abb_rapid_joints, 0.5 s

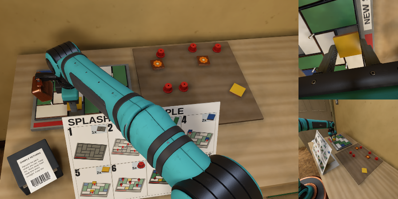R joints -21 10 97 0 68 -59, 720 246 71, 7 2 -100, -98 18 -7, 49. Base. Camera 111 231 884, 54 -24 -81, -32 -95 6
MoveAbsJ [-20.5,9.9,97.4,-0.4,68.1,-59.1], vmax, fine, tool0;
g_MoveTo 49.1;
Set_base [0.0,0.0,0.0];

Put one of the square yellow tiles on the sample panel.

MoveAbsJ [-20.5,10.0,97.7,-0.3,67.8,-59.2], vmax, fine, tool0;
g_MoveTo 40.1;
Set_base [0.0,-0.1,0.0];
